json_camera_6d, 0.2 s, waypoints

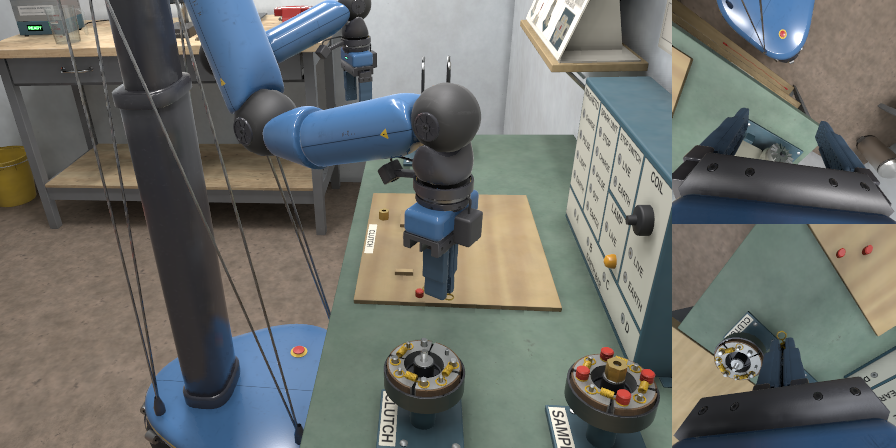R 133 78 762, 5 87 49, 64 -41 66, 7. L 54 -299 1444, 5 87 48, -30 -45 84, 94. Base. Camera 593, -5 -87 -48
{"right": {"position": [0.133, 0.078, 0.762], "rotation": [-0.770, -0.275, 0.575, 0.635, -0.407, 0.657], "gripper": 0.007}, "left": {"position": [0.054, -0.299, 1.444], "rotation": [-0.952, 0.191, -0.241, -0.303, -0.449, 0.841], "gripper": 0.094}, "base": [0.000, 0.000, 0.000]}

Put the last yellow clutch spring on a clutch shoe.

{"right": {"position": [0.125, 0.098, 0.725], "rotation": [-0.813, -0.246, 0.528, 0.580, -0.425, 0.695], "gripper": 0.008}, "left": {"position": [0.054, -0.299, 1.444], "rotation": [-0.952, 0.191, -0.241, -0.303, -0.449, 0.840], "gripper": 0.094}, "base": [0.000, 0.000, 0.000]}
